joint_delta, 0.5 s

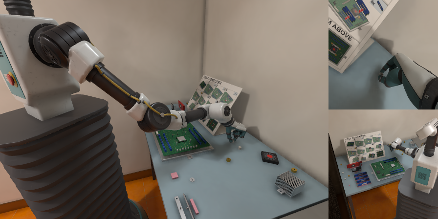R joints 23 32 55 12 -46 28, 506 -584 29, 3 -3 -100, 79 -61 4, 0, tips 15 35 124, 16 57 125, 7 44 65, -10 41 58, -21 40 52. Torso joints 424. Base. Camera -224 -666 510, 75 52 -41, 55 -84 -6

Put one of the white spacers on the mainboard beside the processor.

R296506852492370576499t501511497i502490497m500501498r499501499l500502499 B500500500
